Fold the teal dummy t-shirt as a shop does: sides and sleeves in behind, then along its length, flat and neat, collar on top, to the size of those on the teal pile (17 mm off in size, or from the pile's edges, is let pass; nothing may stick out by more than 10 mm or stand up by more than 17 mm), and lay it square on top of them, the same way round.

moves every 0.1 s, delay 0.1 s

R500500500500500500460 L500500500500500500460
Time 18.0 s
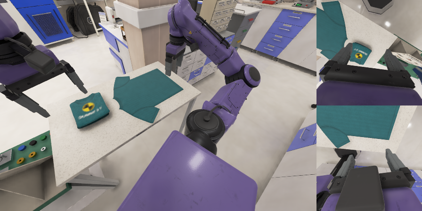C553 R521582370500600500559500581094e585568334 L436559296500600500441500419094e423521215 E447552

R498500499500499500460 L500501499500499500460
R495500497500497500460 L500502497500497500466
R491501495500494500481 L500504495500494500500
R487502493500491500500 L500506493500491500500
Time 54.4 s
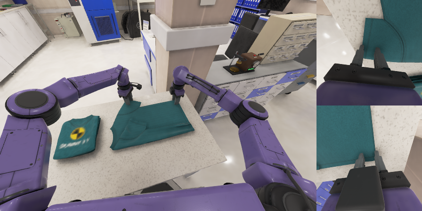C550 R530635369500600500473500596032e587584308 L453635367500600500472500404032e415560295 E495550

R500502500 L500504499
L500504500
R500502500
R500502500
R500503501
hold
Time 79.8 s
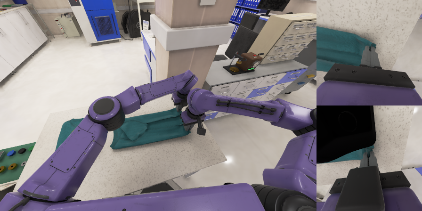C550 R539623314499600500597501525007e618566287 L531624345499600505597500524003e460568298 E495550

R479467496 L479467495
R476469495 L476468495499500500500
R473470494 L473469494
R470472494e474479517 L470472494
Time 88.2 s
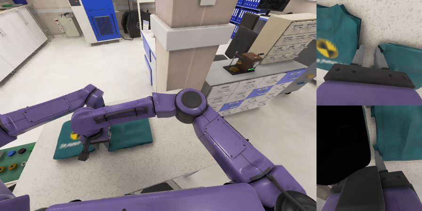C550 R436629292487599496596514523040e526565301 L428629320487599496596514523040e377568262 E495550

R504493500501501497500 L504491501501500497500
R505491500502501496500 L506490502501500496500
R507492500502500495500 L508492503502501496500
R509495501502500495500 L509496503502501495500
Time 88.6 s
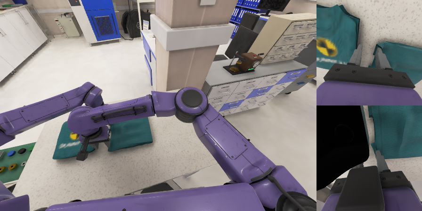C550 R437627292491600498597510523040e525562301 L430626321491600497597510523040e377567262 E495550

R512499502501500495500 L512499504502500495500
R513501503501500495500 L514501504501500495500
R513502502501500495500 L514502504501500495500
R511503502501500495500 L512503504501500495500
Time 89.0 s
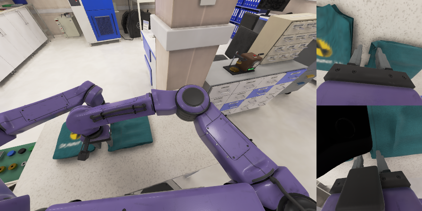C550 R441627293496600499597504523040e526560300 L434626322496600499597504523040e377568263 E495550

R508504501501500496500e500501500 L508504503
R505507501e499505501 L505507501
R502510500e499507501 L502510501501500499500
R501513500e499507501 L501513500
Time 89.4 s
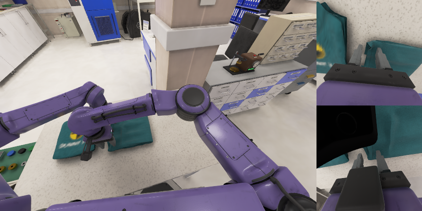C550 R443629293500600500597500523040e526561301 L436628323500600500597500523040e377569264 E495550

R501513500e499506501 L500513500
R500510500e499506501 L500510500
R500506500 L500506500
hold
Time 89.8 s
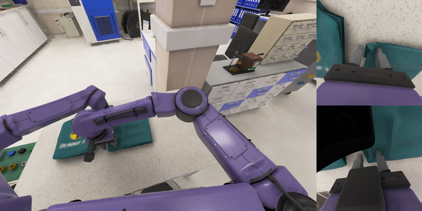C550 R443632293500600500597500523040e526563301 L436632323500600500597500523040e377571264 E495550

hold
hold
R501501500501500498500 L501501500500500498500
R501502500502500496500 L501502500501500496500
R501502500502500495500 L501502499501500495500
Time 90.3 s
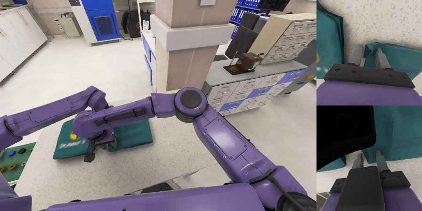C550 R443633293502600501597498523040e524563300 L436633323502600500597498523040e377571263 E495550

R500502500502500495500e491504495 L500502499501500495500
L500501500501500496500
hold
hold
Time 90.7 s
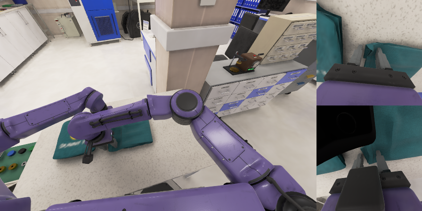C550 R443634293506600502597493523040e522564299 L436633323507600502597493523040e376572261 E495550

hold
R502500500500500500487 L502500500500500500487
R504500501499500499500 L503500500
R505500502 L505501501
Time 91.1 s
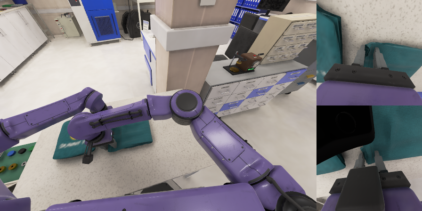C550 R444633293507600502597493523027e523564299 L437633323507600502597493523027e376572261 E495550

R505500502 L505500501
L504500501
hold
R501501500
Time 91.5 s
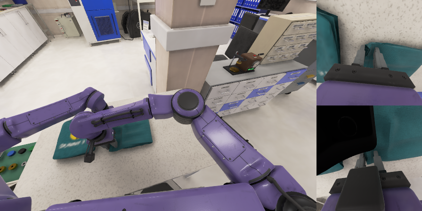C550 R445634294507600502597492523027e524564300 L438633323507600502597493523027e376572262 E495550

hold
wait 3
R502500501500500500490 L501500501500500500490
R503500501500499501490 L503500501500500500490
R504500501500499501497 L504500502500500500490
